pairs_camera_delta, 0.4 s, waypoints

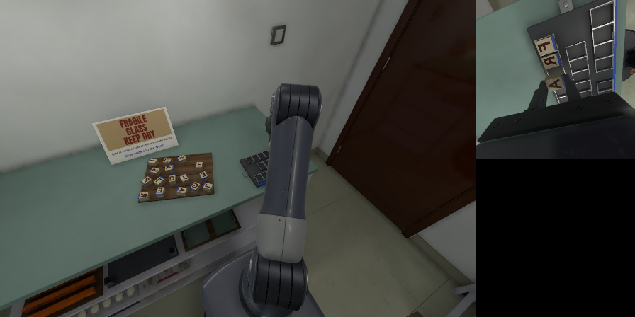R 167 -72 884, -1 69 73, 42 66 -62, 34. Base. Head -26 47. Camera 1522, 0 -68 -73

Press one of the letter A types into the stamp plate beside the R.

position x=+2 y=+3 z=+5 rotation rx=+0.4 ry=-0.7 rz=-1.1 grip=-10 | base forward=+0 left=+0 turn_left=+0.0 | head pan=+0.2 tilt=+0.0
